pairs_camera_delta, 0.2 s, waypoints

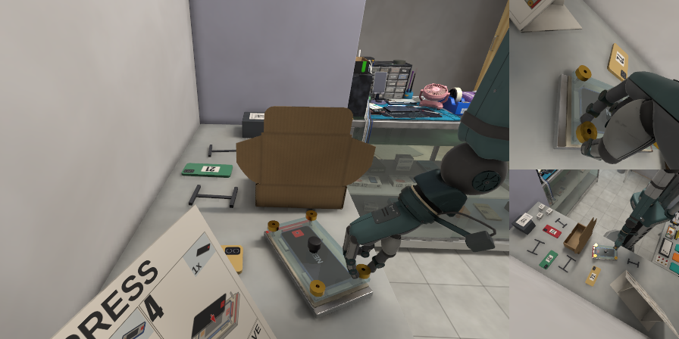R 195 178 505, -1 87 49, -99 -8 13, 6, tips 6 32 124, 24 62 126, 6 45 71. Base. Camera 452, 1 -87 -49

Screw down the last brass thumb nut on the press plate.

position x=+0 y=-1 z=+0 rotation rx=-0.2 ry=-0.3 rz=+0.1 grip=+6 thumb thumb_x=-1 thumb_y=-5 thumb_z=+0 index index_x=+0 index_y=+4 index_z=+0 middle middle_x=+0 middle_y=+0 middle_z=+0 | base forward=-1 left=+0 turn_left=+0.0
